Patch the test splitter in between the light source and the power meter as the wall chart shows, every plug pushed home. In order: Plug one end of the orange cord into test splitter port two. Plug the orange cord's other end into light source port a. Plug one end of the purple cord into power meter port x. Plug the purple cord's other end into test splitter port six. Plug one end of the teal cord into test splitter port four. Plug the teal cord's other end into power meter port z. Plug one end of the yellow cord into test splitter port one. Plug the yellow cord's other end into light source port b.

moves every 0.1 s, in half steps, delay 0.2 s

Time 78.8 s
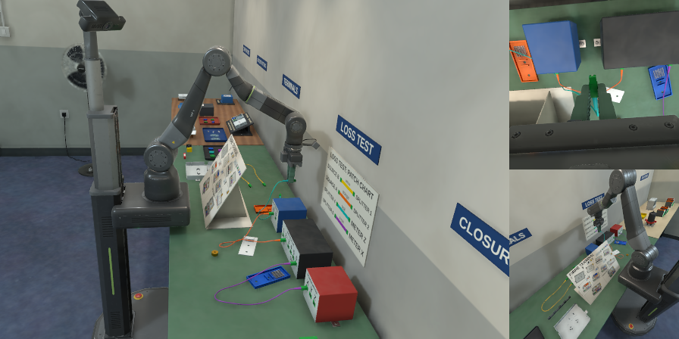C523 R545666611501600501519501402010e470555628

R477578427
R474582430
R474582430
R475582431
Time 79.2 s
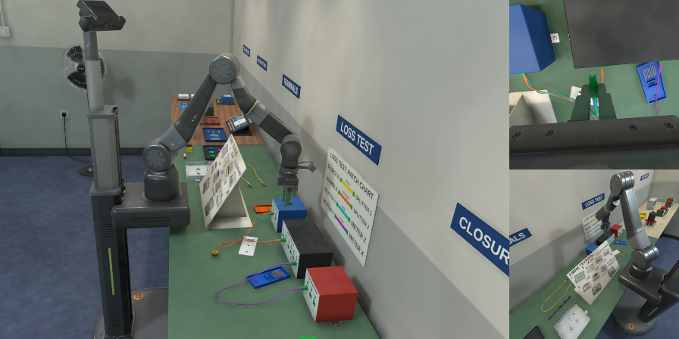C523 R541683594501600501518500402010e478561620

R479584432
R484586437
R494580446
R505570460
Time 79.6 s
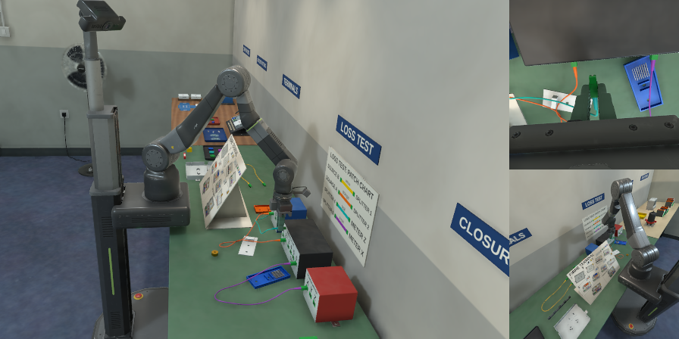C523 R536702579501600501518500402010e487570609

R518550479
R521532496
R514514503
hold
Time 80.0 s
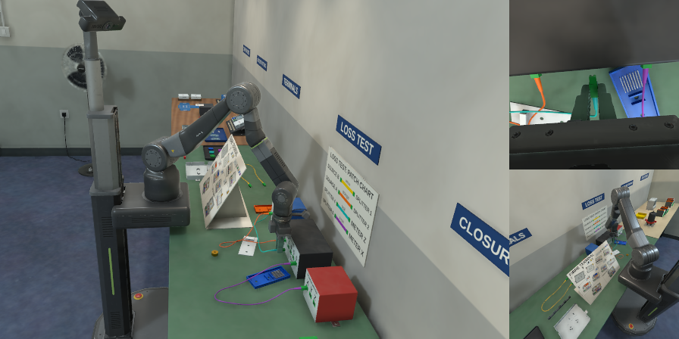C523 R537717570501600501518500402010e496582601

hold
hold
hold
hold
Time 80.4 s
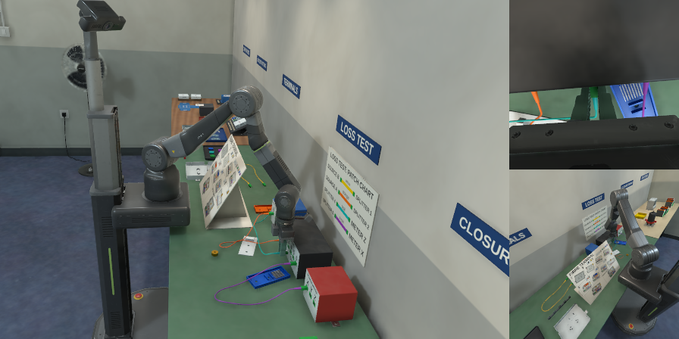C523 R540719570501600500518500402010e498584601

hold
hold
hold
hold
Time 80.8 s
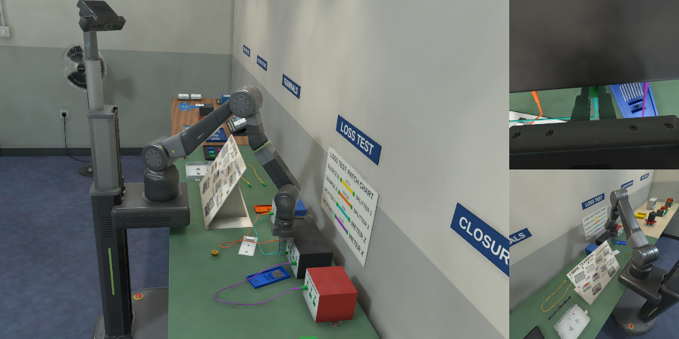C523 R540719570501600500518500402010e498584601

hold
hold
hold
hold
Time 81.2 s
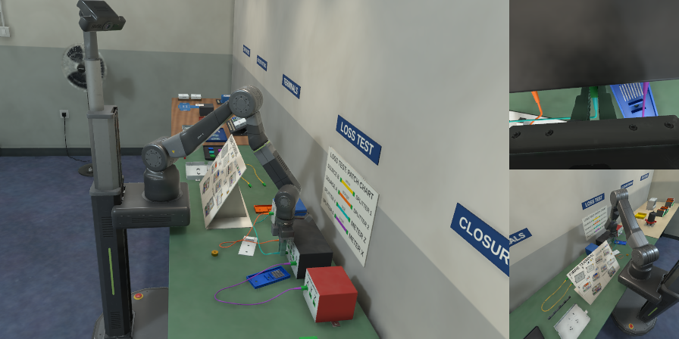C523 R540719570501600500518500402010e498584601

R506496503
R513496504
R513496507
R510498504
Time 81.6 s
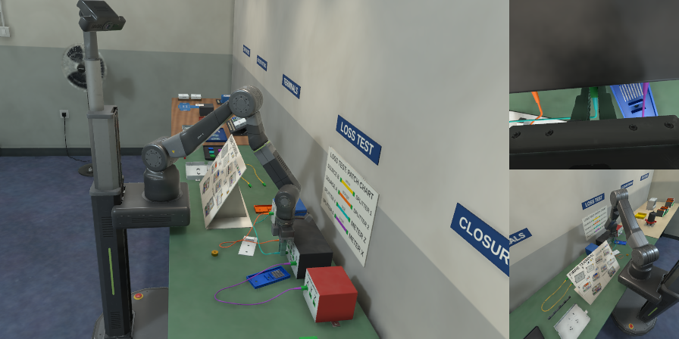C523 R540719570501600500518500402010e498584601

R509498503
R510498504
R517498505
R527498507500498497500
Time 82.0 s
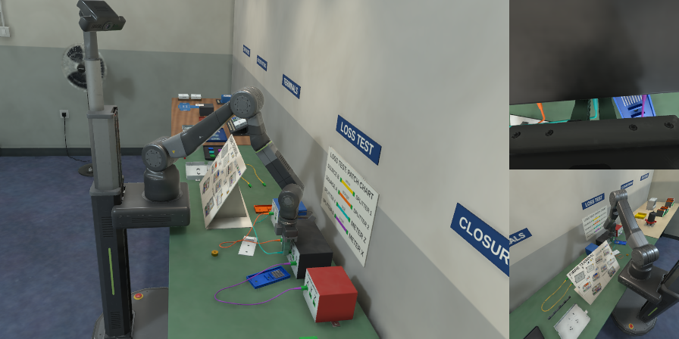C523 R543719570501600500518500402010e499585602

R531498508500498494500
R533498507501500490500
R535498507
R531498505
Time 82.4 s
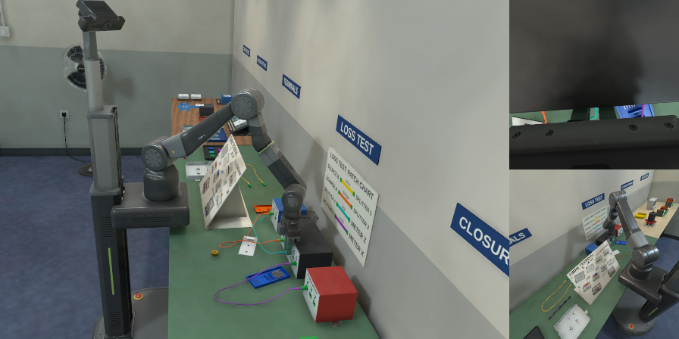C523 R545719571500600500518501402010e500586602

R517498503499500493500
R503498500497500497500
R497498500499500499500
R496498501
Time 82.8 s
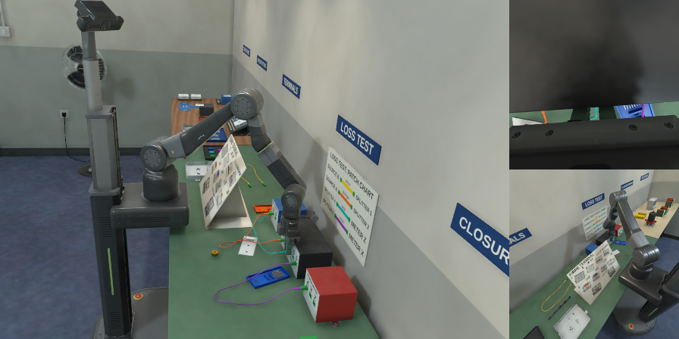C523 R545719571501600501518501402010e500586602

hold
hold
R497498503500498500513
hold
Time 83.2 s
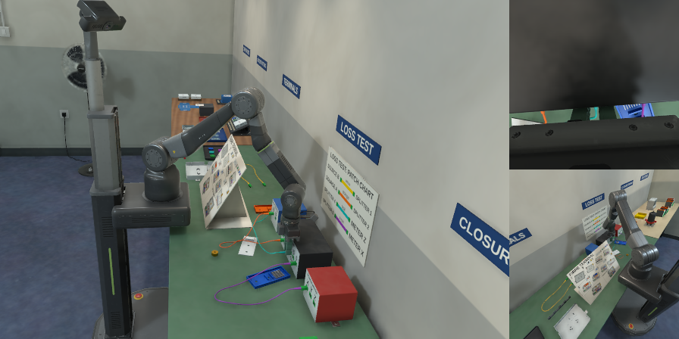C523 R545719571501600500518500402010e500585603

hold
hold
hold
hold
hold
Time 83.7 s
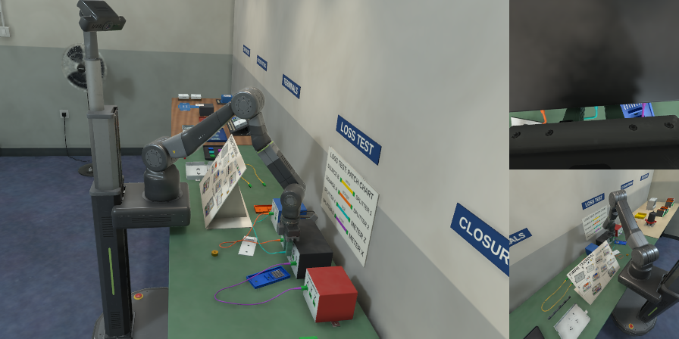C523 R545719571501600500519500402023e499585603

hold
R486476503
R475452509500498500507
R468434536500494500500
R465432567500488500500
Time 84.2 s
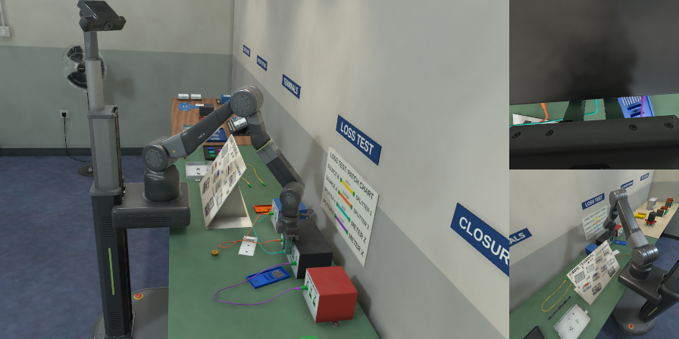C523 R543716571501600500519500402023e498584603

R470438588500482500500
R477448598500480500500
R484458602500478500500
R488464606501476501500
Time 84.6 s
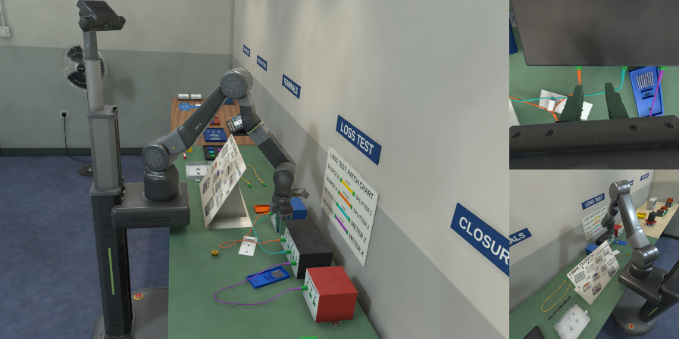C523 R537702586501600500529500404030e489571612

R493470610501474501500
R495476610500472500500
R500482612500470500500
R503488612500466500500
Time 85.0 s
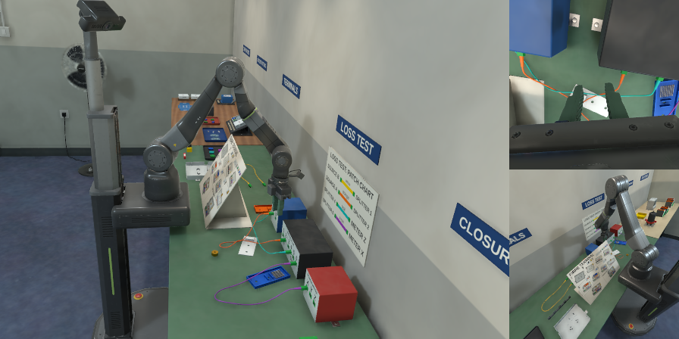C523 R535695609501600500546500411030e482563625

R505492612500466500500
R507494610501466501500
R510496610501466501500
R510498610501466499500
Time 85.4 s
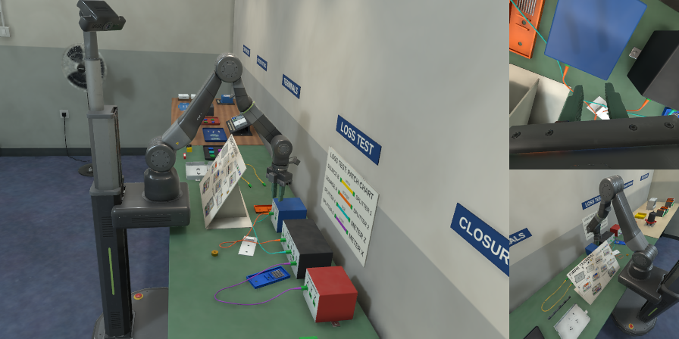C523 R536693633500600499567499425030e479561639

R510498610501466499500
R508500612501466501500
R510508610501466501500
R511516609501466499500
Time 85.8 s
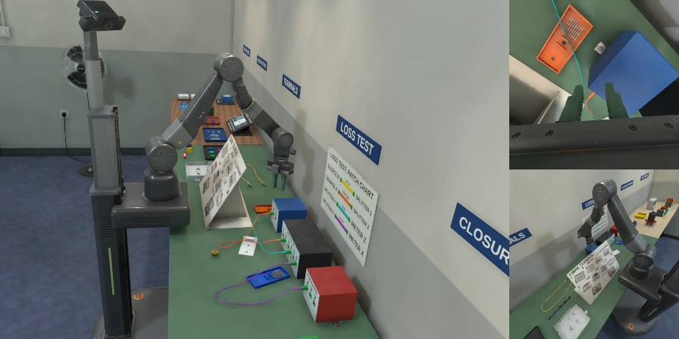C523 R539693657500600500583500445030e479563651

R511530603501472499500
R512544596500480500500
R514564583500484500500
R515576573503484500500
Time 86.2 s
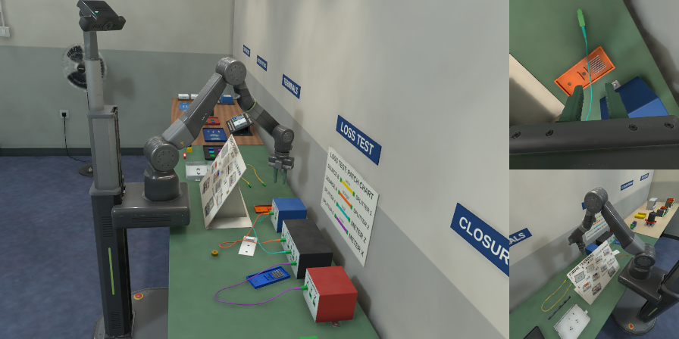C523 R542698681500600500594500465030e481569664

R512574562503486500500
R508566552501490499500
R505550538501494499500
R503534525
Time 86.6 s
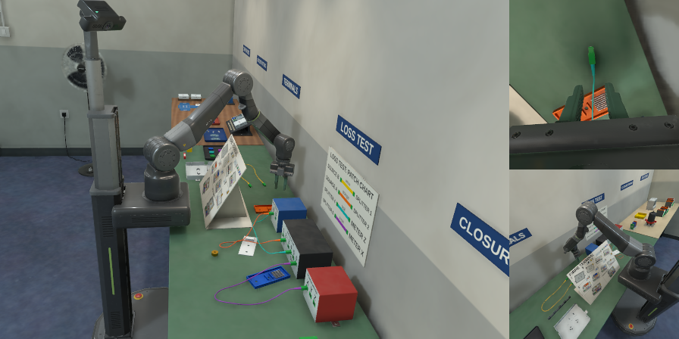C523 R545714696500600500597500476030e487583677

R503516511
R500504503500500500500
hold
hold
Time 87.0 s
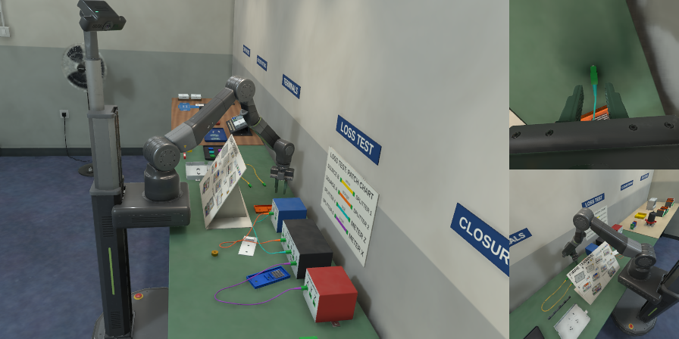C523 R546720702500600500597500478030e490590682

hold
hold
R499498496
R500498494
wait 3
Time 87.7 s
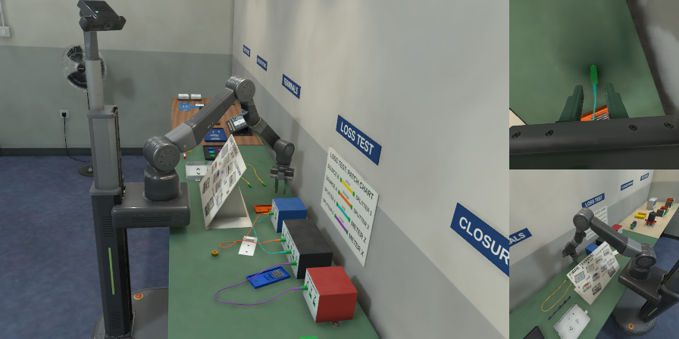C523 R546720701500600500597500478030e490590682

R497520500500502500492
R497542500
R497546500500502500500
R499534501
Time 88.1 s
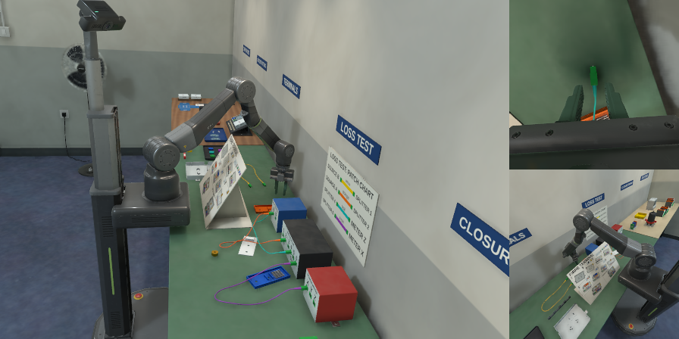C523 R546723701499600500597500477030e491591682

R499520499
R499508499
R499502499
R499500499501500499478
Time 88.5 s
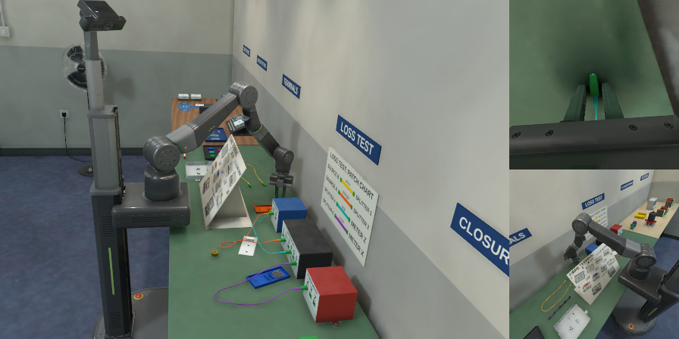C523 R546730702500600500597500476022e493597684

hold
R499498499500500500500
hold
R499498499
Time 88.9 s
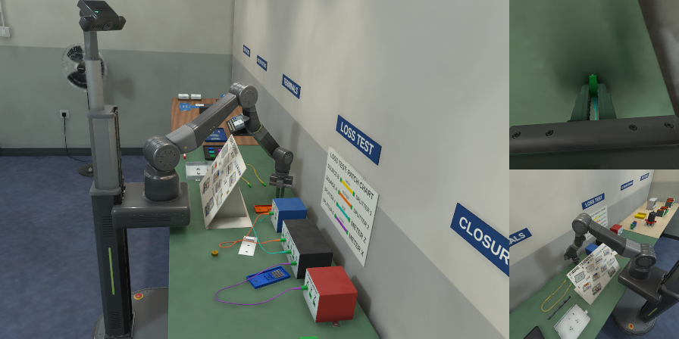C523 R546731702500600500597500476010e493597684

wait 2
R499470499
R499442496
R494412492500504500500
R491396486500508500500
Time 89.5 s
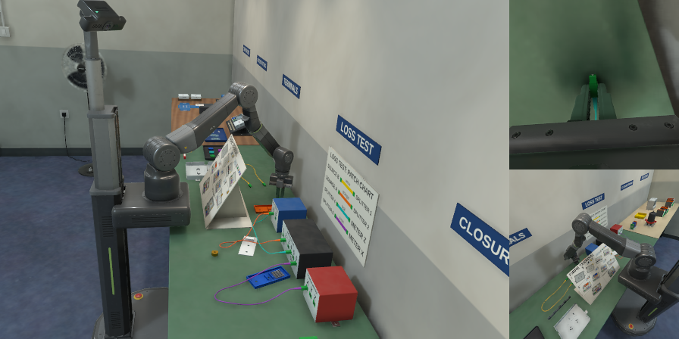C523 R546729702500600500597500476010e493595684

R488388480500508500500
R488388475500508500500
R486390469500510500500
R484392462500510500500
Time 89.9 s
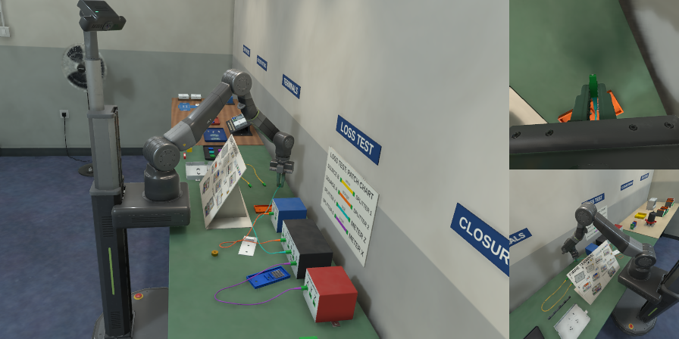C523 R544708699500600500596500472010e485581678

R484398451500508500500
R487404439500508500500
R489412428500512500500
R489418419500516500500
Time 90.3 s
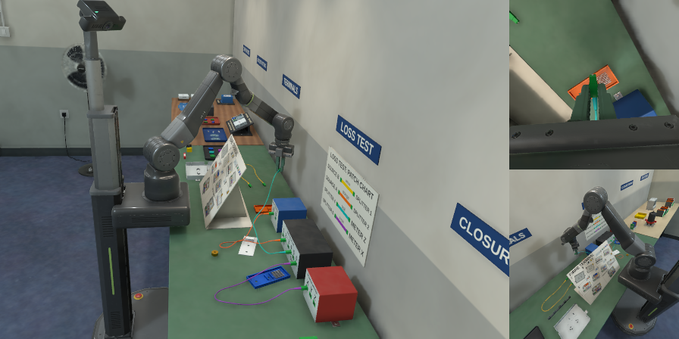C523 R541684691501600500594499466010e474566667

R491426412500518500500
R493432407500520500500
R496438404499520499500
R498440402499518499500
